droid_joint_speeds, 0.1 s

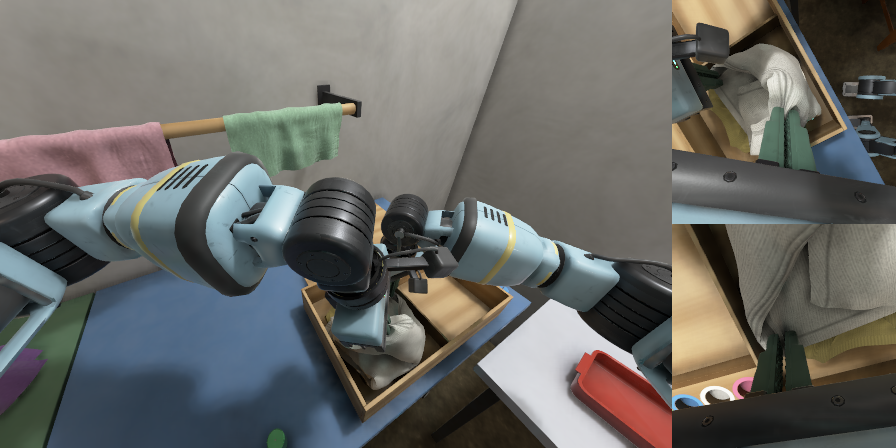R joints 106 28 -79 95 -102 95 -140, 525 -118 41, 0 1 -100, -42 91 1, 5. L joints 124 15 -83 117 87 -77 -1, 385 -68 163, 11 -34 -93, -96 22 -19, 3. Torso joints 367. Base. Head 0 38. Camera 215 0 481, 79 0 -61, 0 -100 0

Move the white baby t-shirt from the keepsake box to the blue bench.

[0.00, 0.00, 0.00, 0.00, 0.00, 0.00, 0.00, 0.94, 0.00, 0.00, 0.00, 0.00, 0.00, 0.00, 0.00, 1.00, 0.000, 0.000, 0.000, 0.00, 0.00, 0.00]
